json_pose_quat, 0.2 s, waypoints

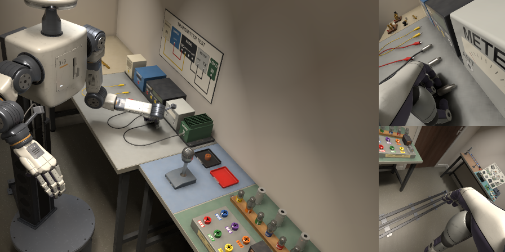R 422 -481 435, 0 0 -100, 100 0 0, 96, tips 15 -12 123, 21 106 124, 4 106 125, -13 107 122, -28 104 102. L 303 509 -2, 9 24 -97, 81 -58 -6, 17, tips 15 -24 107, 17 -68 108, 6 -43 74, -10 -40 66, -22 -39 59. Base. Camera 1001 -1082 1270, -24 78 -58, 90 41 17
{"right": {"position": [0.422, -0.481, 0.435], "rotation": [0.000, -0.707, -0.707, -0.001], "gripper": 0.096, "thumb": [0.015, -0.012, 0.123], "index": [0.021, 0.106, 0.124], "middle": [0.004, 0.106, 0.125], "ring": [-0.013, 0.107, 0.122], "little": [-0.028, 0.104, 0.102]}, "left": {"position": [0.303, 0.509, -0.002], "rotation": [0.085, -0.883, -0.452, -0.096], "gripper": 0.017, "thumb": [0.015, -0.024, 0.107], "index": [0.017, -0.068, 0.108], "middle": [0.006, -0.043, 0.074], "ring": [-0.010, -0.040, 0.066], "little": [-0.022, -0.039, 0.059]}, "base": [0.000, 0.000, 0.000]}

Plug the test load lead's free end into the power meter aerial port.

{"right": {"position": [0.423, -0.479, 0.436], "rotation": [0.000, -0.707, -0.707, 0.000]}, "left": {"position": [0.303, 0.510, -0.008], "rotation": [0.088, -0.881, -0.456, -0.092], "gripper": 0.009, "thumb": [0.018, -0.029, 0.106], "index": [0.018, -0.063, 0.108], "ring": [-0.010, -0.039, 0.065]}, "base": [0.000, 0.000, 0.001]}
